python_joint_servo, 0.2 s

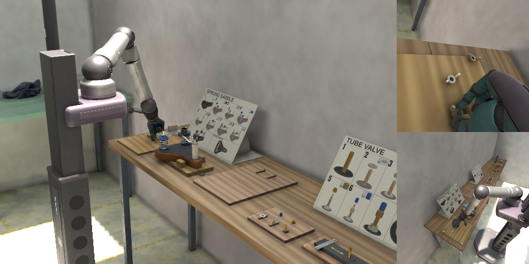R joints -46 77 -14 92 -25 -29 29, 475 327 15, 0 0 -100, 71 71 0, 5, tips 15 32 125, 15 62 126, 6 44 74, -10 40 66, -21 39 60. Torso joints 892. Base. Camera -670 -1841 867, 52 79 -32, 83 -55 -1
arm.servo_j([-0.804, 1.337, -0.243, 1.607, -0.443, -0.504, 0.508])
arm.gripper.move(0.005)
arm.move_thumb(0.015, 0.032, 0.125)
arm.move_index(0.015, 0.062, 0.126)
arm.move_middle(0.006, 0.044, 0.074)
arm.move_ring(-0.010, 0.040, 0.066)
arm.move_little(-0.021, 0.039, 0.060)
torso.move(0.892)
base.move(0.000, 0.000, 0.000)

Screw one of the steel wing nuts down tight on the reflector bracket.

arm.servo_j([-0.804, 1.338, -0.243, 1.607, -0.443, -0.504, 0.508])
arm.gripper.move(0.000)
arm.move_thumb(0.016, 0.035, 0.123)
arm.move_index(0.016, 0.058, 0.125)
arm.move_middle(0.006, 0.044, 0.071)
arm.move_ring(-0.010, 0.040, 0.063)
arm.move_little(-0.020, 0.039, 0.057)
